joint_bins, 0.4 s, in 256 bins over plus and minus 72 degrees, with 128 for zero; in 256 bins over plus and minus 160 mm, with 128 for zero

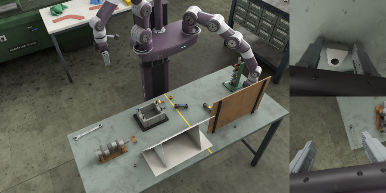R joints 79 -7 13 120 0 54 19, 113 -454 503, 0 0 -100, 99 -14 0, 94. L joints 33 96 14 35 0 36 127, 462 447 17, -1 0 -100, -36 -93 1, 61. Torso joints 922. Base. Camera 1246 -701 1364, -63 26 -73, 45 89 -7

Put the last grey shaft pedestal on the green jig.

128 128 128 128 128 128 128 255 128 129 127 127 128 129 128 57 128 128 128 128
